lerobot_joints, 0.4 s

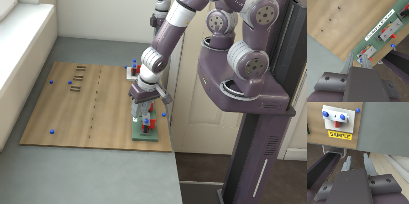R joints 38 10 23 122 1 25 -58, 287 -367 145, 0 1 -100, 34 -94 -1, 36. L joints 6 3 50 104 35 21 -96, 378 176 103, 12 -19 -97, -84 -54 1, 28. Torso joints 707. Base. Camera 448 1184 759, -9 -85 -52, -99 5 11
{"right_j1.pos": 38.2, "right_j2.pos": 10.1, "right_j3.pos": 23.4, "right_j4.pos": 121.6, "right_j5.pos": 0.5, "right_j6.pos": 25.3, "right_j7.pos": -58.3, "right_grip.pos": 38, "left_j1.pos": 6.1, "left_j2.pos": 3.3, "left_j3.pos": 49.6, "left_j4.pos": 104.3, "left_j5.pos": 35.4, "left_j6.pos": 20.8, "left_j7.pos": -96.4, "left_grip.pos": 30, "t1.pos": 706.8, "forward.pos": 0.0, "left.pos": 0.0, "turn_left.pos": 0.0}

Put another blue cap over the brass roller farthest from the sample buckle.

{"right_j1.pos": 38.2, "right_j2.pos": 10.1, "right_j3.pos": 23.4, "right_j4.pos": 121.6, "right_j5.pos": 0.5, "right_j6.pos": 25.3, "right_j7.pos": -58.4, "right_grip.pos": 38, "left_j1.pos": 5.8, "left_j2.pos": 21.5, "left_j3.pos": 36.7, "left_j4.pos": 88.0, "left_j5.pos": 27.4, "left_j6.pos": 27.6, "left_j7.pos": -76.4, "left_grip.pos": 30, "t1.pos": 706.7, "forward.pos": 0.0, "left.pos": -0.1, "turn_left.pos": 0.0}
